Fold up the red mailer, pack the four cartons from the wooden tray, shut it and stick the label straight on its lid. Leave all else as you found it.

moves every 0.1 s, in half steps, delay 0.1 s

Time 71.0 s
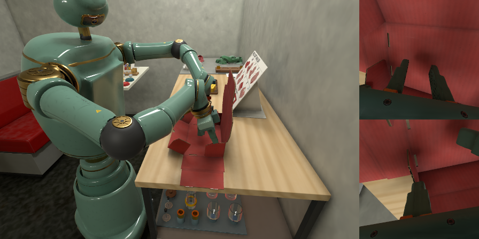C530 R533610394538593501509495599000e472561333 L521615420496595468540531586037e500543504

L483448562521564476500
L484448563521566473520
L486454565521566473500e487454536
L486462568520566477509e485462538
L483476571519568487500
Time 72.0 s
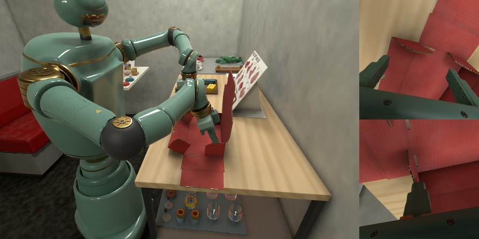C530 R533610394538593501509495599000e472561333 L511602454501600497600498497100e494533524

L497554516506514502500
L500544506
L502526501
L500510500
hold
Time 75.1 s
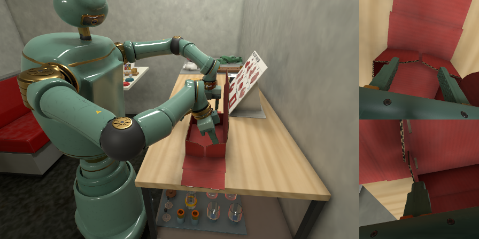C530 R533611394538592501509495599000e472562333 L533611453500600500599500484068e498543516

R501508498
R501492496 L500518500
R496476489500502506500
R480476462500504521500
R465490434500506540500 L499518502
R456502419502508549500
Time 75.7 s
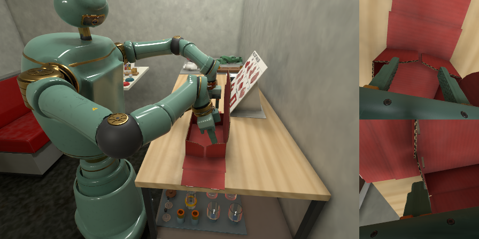C530 R530607388529596501511496599000e471559331 L533611453501600500599499484069e498543516

R455510415502508549500
R456524411499506534500
R457536406
R459546411500502506500
R463548417500500503500
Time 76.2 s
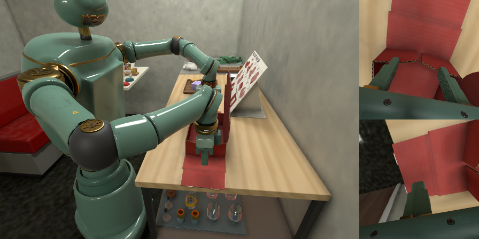C530 R517614363501600500516500599000e460558318 L533611453501600500599499484069e498543516

R472542435
R480530453
R491514476
R498504493
hold
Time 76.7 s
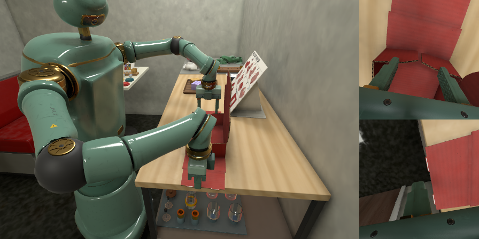C530 R513621352500600500516500599000e453560313 L533611453501600500599499484069e498543516

hold
R514526505
R527550508
R523544510
R511522509
R504508514
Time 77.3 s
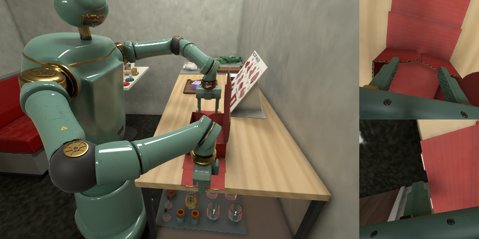C530 R517628353500600500516500599000e456564316 L533611453501600500599499484069e498543516

R503502518
R504490514
R504476511
R504466511
R504462514
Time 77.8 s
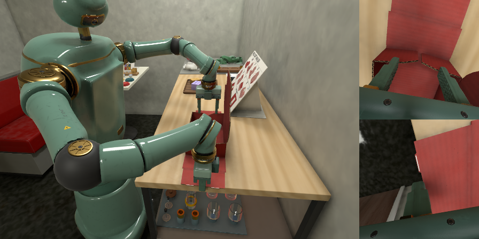C530 R517627355500600499516501599000e457563317 L533611453501600500599499484069e498543516

R505464515
R506468521
R506472524
R506474527
R506478532
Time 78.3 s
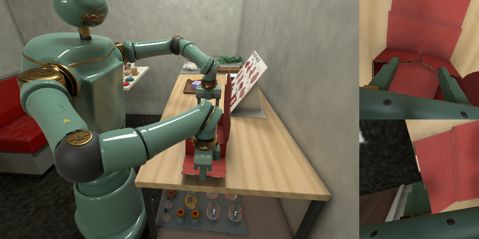C530 R518617359500600499516501599000e459558318 L533611453501600500599499484069e498543516

R507480535
R507484538
R508488539
R508498539
R506504529
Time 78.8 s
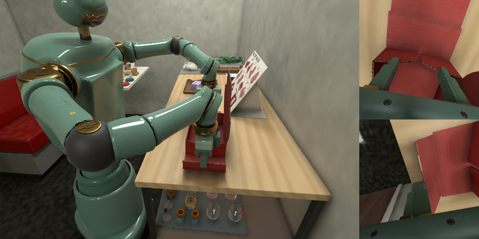C530 R519612367500600500516500599000e464556322 L533611453501600500599499484069e498543516

R500498497508500499500
R495494463515500498500
R490506441521500497500
R489528440524498497500 L499518502502500501500
R493552454528500495500
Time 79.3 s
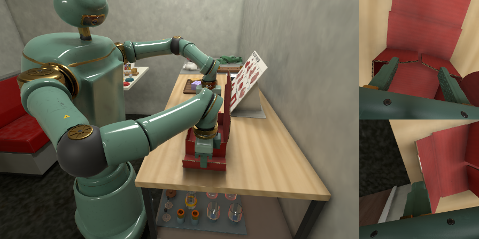C530 R518613361501599511516489598000e455559315 L533611453500600500599499484069e498543516

R497566473529500494500
R500566500525500496500
R504556520520500496500
R508530531511500496500
R508504533
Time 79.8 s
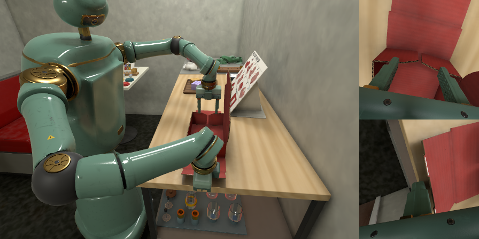C530 R518628359505594533515467593000e449569313 L533611453501600500599499484069e498543516

R507498538494500500500
R508506542489500504500
R508508539486500504500
R508508536487500502500
R508508533492500501500
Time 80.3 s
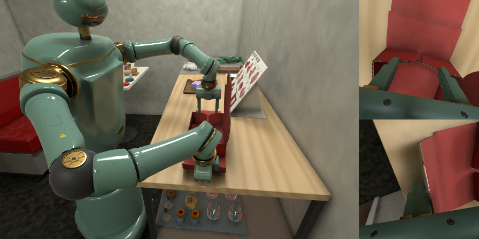C530 R519628368504597526515474595000e456568317 L533611453501600500599499484069e498543516

R506506532
R506498527
R506488524
R507470522
R507456528 L499518502
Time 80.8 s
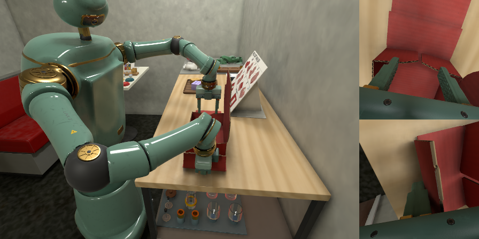C530 R520627373504597523515477596000e459568320 L533610453500600500599500484070e498543516

R507452535
R507454541
R507460549504498501500
R510468552506500500500
R510484552508500499500
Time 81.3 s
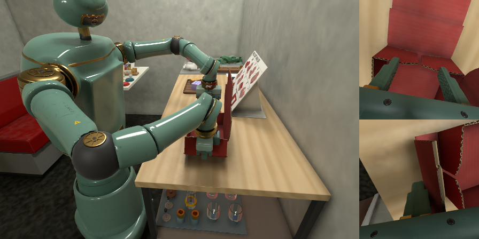C530 R521615381504597524515476596000e463562323 L533610453500600500599500484069e498543516

R510496540510500498518
R509512492511500499500
R508522443514500496540
R501518429514502491500
R493508441510504485500
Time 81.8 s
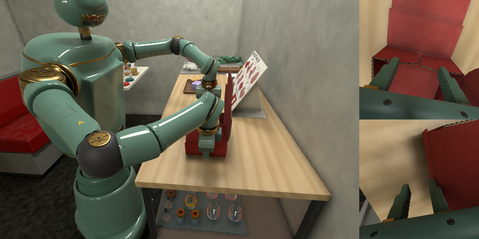C530 R523616381506594533515466593040e459566320 L533610453501600500599499484069e498543516

R490502451509506484500
R491500455508506485500
R495500472505504491500
hold
hold
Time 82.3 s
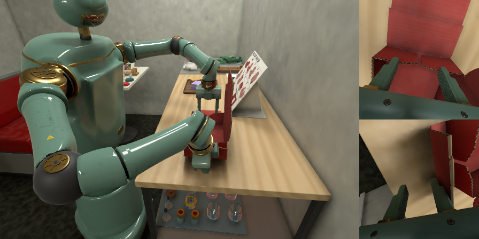C530 R521616370519590539514458590040e449567312 L533610453501600500599499484069e498543516

hold
hold
hold
R503502500
hold
R502502501
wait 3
R508494509504504493515
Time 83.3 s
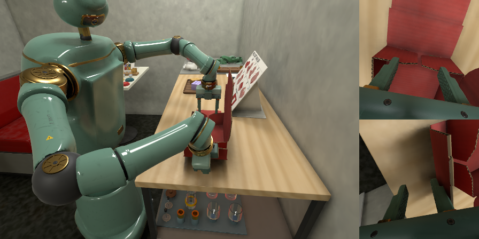C530 R521616370518590539514458590040e449567312 L533610453501600500599499484069e498543516

R514486520508506485500
R514484526509508484500
R517484529510508482505
R525484541513510479500
R530486553515512476500
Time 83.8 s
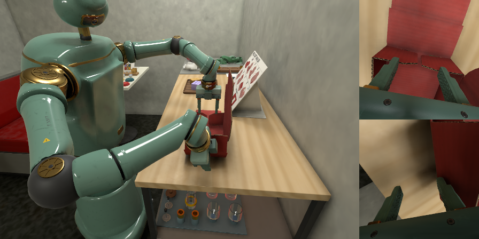C530 R525612376533584544514450585060e447569312 L533610453501600500599499484069e498543516

R526492549514512478500
R519500536513512482500
R515502529510510485500
R516502527508510485494
R517498529500512482500
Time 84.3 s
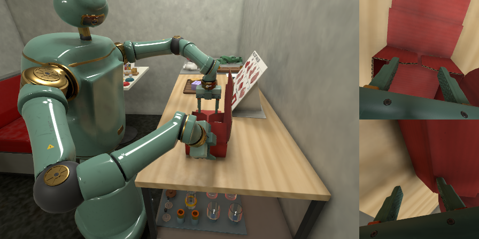C530 R530610386551571549513437577058e447575313 L533610453501600500599499484069e498543516

R517494529495514482494
R514492536491510489500
R510494543489504498494e537502527
R508504539479500503500
R506514527468498506500
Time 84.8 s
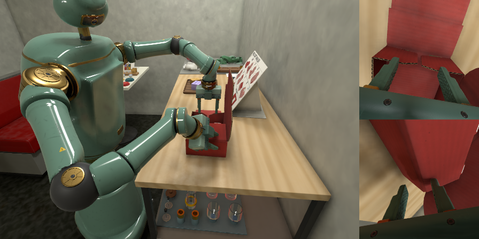C530 R533608394562568540513441580041e453577319 L533610453501600500599499484069e498543516

R505520512461498508497
R502522507461500508495
R502524504460500510500
R502524501460500510494
R501526498458500508500
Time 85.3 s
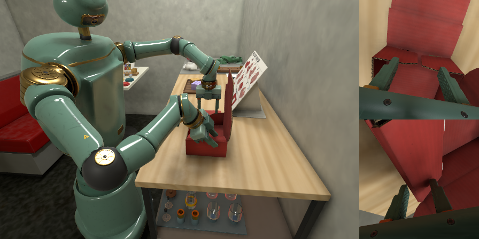C530 R534613398558580515515471595033e465575330 L533610453501600500599499484069e498543516

R503530500461500508494
R501532496468500506500
R501536496478500507494
R498536493488500505500
R498534493496500502494
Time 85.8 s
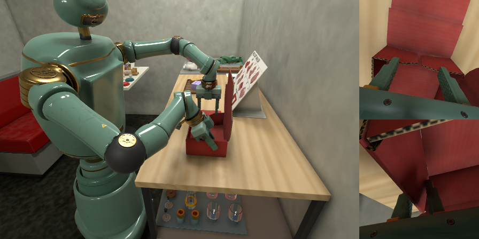C530 R534618397554584493516498599022e470574337 L533610453501600500599499484069e498543516

R499528492
R501522493499500502494
hold
R501510496499500502495
hold
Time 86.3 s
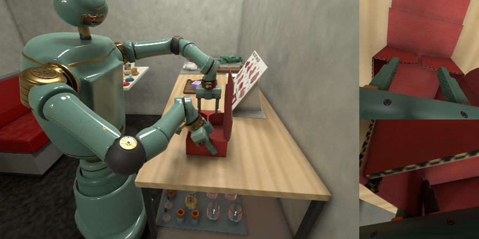C530 R533623396554584491516500599014e469576337 L533610453501600500599499484069e498543516

R501510498499500502496
hold
R501510498499500502496
hold
R501508498499500502497
